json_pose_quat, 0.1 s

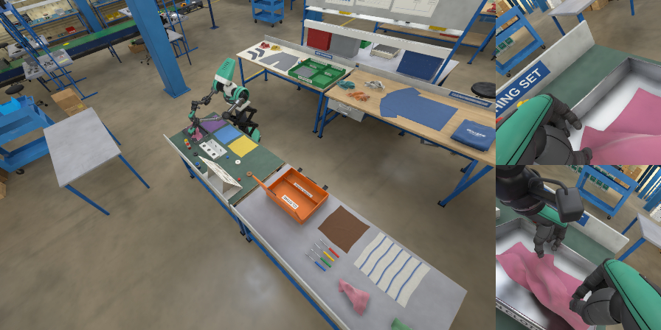R 597 -114 104, 4 18 -98, 100 4 5, 0, tips 16 45 124, 16 56 127, 6 45 63, -10 43 56, -22 42 51. L 713 -9 45, -4 -14 -99, -95 30 0, 17, tips 15 -25 124, 15 -70 125, 6 -43 75, -10 -40 66, -22 -39 59. Base. Camera 1342 1902 1656, -36 -52 -78, -72 68 -12
{"right": {"position": [0.597, -0.114, 0.104], "rotation": [0.045, -0.689, -0.719, -0.080], "gripper": 0.000, "thumb": [0.016, 0.045, 0.124], "index": [0.016, 0.056, 0.127], "middle": [0.006, 0.045, 0.063], "ring": [-0.010, 0.043, 0.056], "little": [-0.022, 0.042, 0.051]}, "left": {"position": [0.713, -0.009, 0.045], "rotation": [0.059, 0.589, -0.805, 0.043], "gripper": 0.017, "thumb": [0.015, -0.025, 0.124], "index": [0.015, -0.070, 0.125], "middle": [0.006, -0.043, 0.075], "ring": [-0.010, -0.040, 0.066], "little": [-0.022, -0.039, 0.059]}, "base": [0.000, 0.000, 0.000]}

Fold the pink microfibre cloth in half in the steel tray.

{"right": {"thumb": [0.021, 0.084, 0.098], "index": [0.026, 0.010, 0.097], "ring": [-0.010, 0.043, 0.055], "little": [-0.021, 0.041, 0.051]}, "left": {"position": [0.715, -0.013, 0.033], "rotation": [0.056, 0.598, -0.799, 0.040], "thumb": [0.015, -0.024, 0.124], "index": [0.015, -0.069, 0.125], "little": [-0.021, -0.039, 0.059]}}
